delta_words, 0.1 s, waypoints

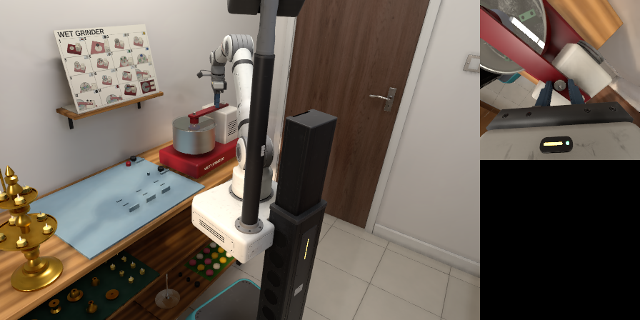R -83 557 1682, 0 100 0, -18 0 98, 31. Base. Camera 1611, 3 46 89, 100 -6 0

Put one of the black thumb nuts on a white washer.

R up 5 tipaway 0 B500500500
